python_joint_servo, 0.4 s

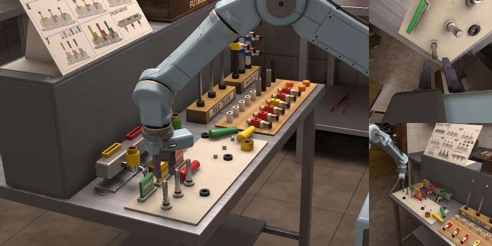R joints -21 51 -2 83 -13 53 45, 623 203 104, 1 0 -100, -64 -77 0, 22. Torso joints 575. Base. Camera 8 1260 741, 42 -82 -39, -89 -44 -4
arm.servo_j([-0.367, 0.884, -0.033, 1.457, -0.218, 0.929, 0.781])
arm.gripper.move(0.022)
torso.move(0.575)
base.move(0.000, 0.000, 0.000)

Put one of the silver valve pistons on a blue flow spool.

arm.servo_j([-0.367, 0.902, -0.032, 1.459, -0.210, 0.906, 0.788])
